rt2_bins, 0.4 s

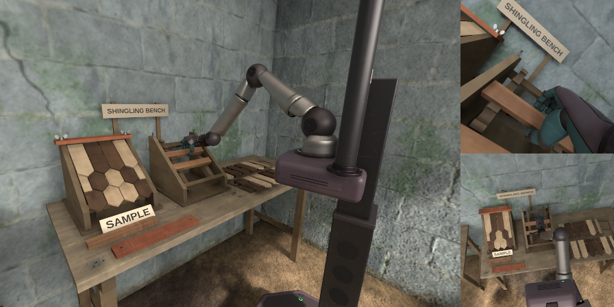R 755 -28 965, 57 -9 -82, 81 -12 57, 45, tips 15 17 124, 21 77 125, 4 77 125, -13 77 122, -28 79 109. Base. Camera -134 812 1264, 55 -80 -25, -81 -58 4

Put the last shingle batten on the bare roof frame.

0 102 153 150 129 130 128 133 128 128 128 128 128 128 128 128 128 128 128 128 128 128 128 128 128 128
